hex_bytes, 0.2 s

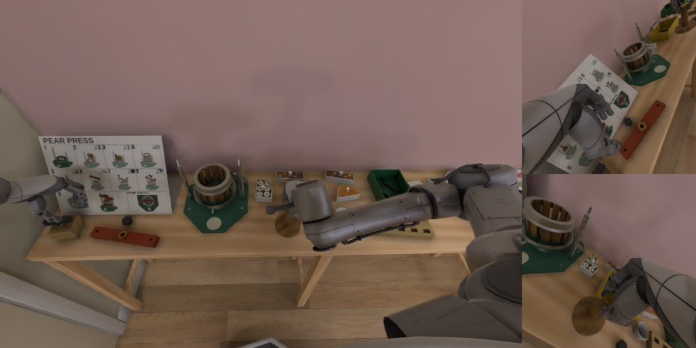R 88 605 393, 0 100 0, -3 0 100, 17, tips 15 32 134, 25 63 136, 6 67 136, -11 58 132. L -530 541 350, 0 100 0, -48 0 -87, 48, tips 13 -18 134, 24 -83 136, 6 -83 135, -11 -84 131. Base. Head -15 48. Camera 1599, 0 75 67, 100 0 0

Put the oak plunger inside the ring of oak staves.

8FC8EF6207FF8047D8FCE8008357E87F97ED7F38007F3801800800800800800800800800800887800800800800800800800800800800800800800800800800800
